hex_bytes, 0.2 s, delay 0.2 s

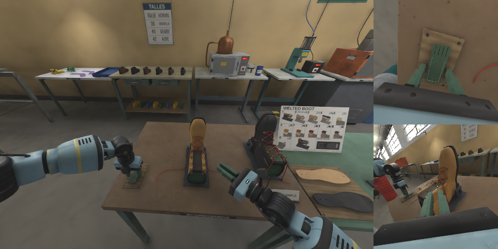R 142 450 306, -66 8 75, 75 1 66, 13. L -270 590 358, 0 100 0, 100 0 -5, 51. Base. Camera 615, 0 60 80, 100 0 0

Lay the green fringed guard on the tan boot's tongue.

800800800800800800E2A800800800800800800981800800800
